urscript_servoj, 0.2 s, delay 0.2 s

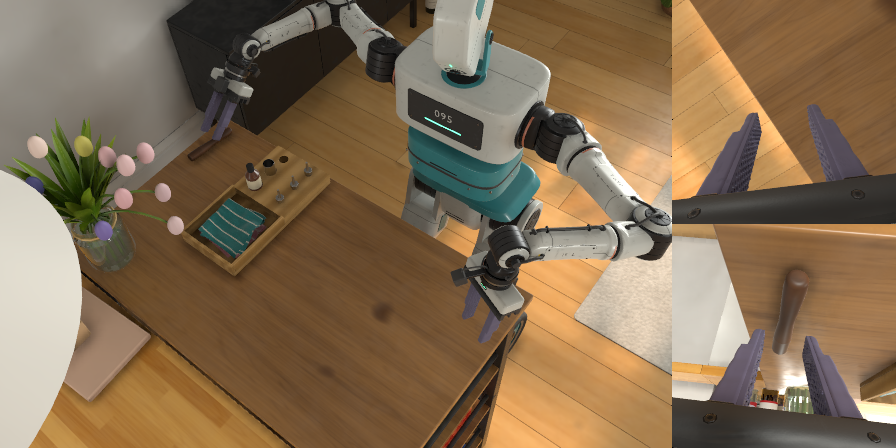R joints 105 124 -102 107 -88 49 -14, 363 -627 989, 70 -6 -71, 9 100 0, 42. L joints 101 62 -84 102 96 -95 15, 480 312 1062, 15 -8 -99, -43 -90 0, 51. Torso joints 379. Base. Camera 1119 608 2344, -42 -44 -80, -63 77 -9
servoj([1.8312, 2.1630, -1.7754, 1.8738, -1.5305, 0.8611, -0.2432]) # right
rq_move(172) # right
servoj([1.7675, 1.0861, -1.4603, 1.7736, 1.6790, -1.6623, 0.2651]) # left
rq_move(153) # left
set_torso([0.379])
set_base([0.000, 0.000, 0.0000])

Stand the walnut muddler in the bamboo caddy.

servoj([1.8291, 2.1356, -1.8782, 1.8455, -1.5503, 0.7568, -0.2493]) # right
servoj([1.7673, 1.0864, -1.4601, 1.7739, 1.6787, -1.6614, 0.2648]) # left
set_base([0.000, 0.000, -0.0001])
